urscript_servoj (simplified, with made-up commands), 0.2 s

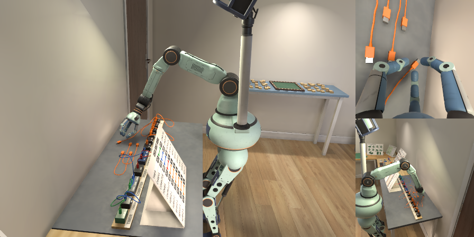R joints 6 57 94 92 37 -77, 611 89 63, 40 56 -72, 92 -29 28, 29, tips 0 -22 147, 20 11 147, -20 11 147. Torso joints 313. Base. Camera 184 1525 843, 6 -91 -41, -100 -9 4
servoj([0.0982, 0.9897, 1.6441, 1.5981, 0.6504, -1.3454])
rq_move(202)
set_thumb([0.000, -0.022, 0.147])
set_index([0.020, 0.011, 0.147])
set_middle([-0.020, 0.011, 0.147])
set_torso([0.313])
set_base([0.000, 0.000, 0.0000])

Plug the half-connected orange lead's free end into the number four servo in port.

servoj([0.1028, 1.0412, 1.6194, 1.6523, 0.6748, -1.4267])
rq_move(201)
set_index([0.020, 0.012, 0.147])
